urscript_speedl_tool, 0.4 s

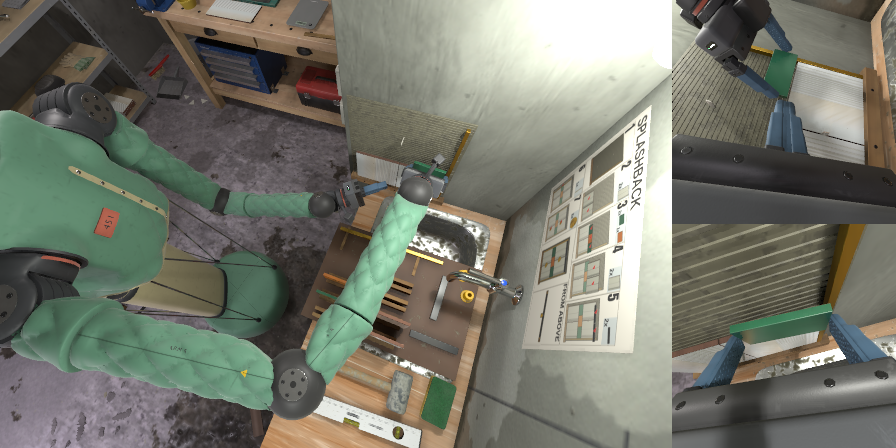R 197 828 483, 34 67 66, 89 0 -45, 99. L 63 859 467, 97 -12 22, 12 99 2, 0. Base. Camera 1053, -10 93 37, 99 10 0

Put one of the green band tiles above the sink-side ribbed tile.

speedl(in_tool([0.014, 0.004, 0.024, -0.01, 0.00, 0.02]), a=5) # right
rq_move(46) # right
speedl(in_tool([0.040, -0.001, 0.195, 0.17, 0.00, 0.01]), a=5) # left
rq_move(255) # left
set_base([0.000, 0.000, 0.000])
